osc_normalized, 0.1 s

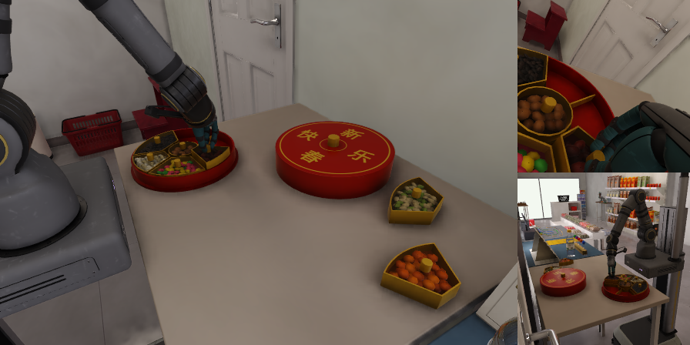R 391 137 909, -5 14 -99, 69 72 6, 8, tips 13 29 104, 18 50 105, 3 50 105. Base. Camera 215 -508 1254, 36 76 -54, 89 -46 -5

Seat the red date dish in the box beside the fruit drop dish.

[-0.001, 0.001, -0.025, 0.000, 0.000, 0.000, 1.00, 0.000, -0.020, 0.006, -0.001, 0.007, -0.001, -0.002, 0.007, -0.001, 0.000, 0.000, 0.000]
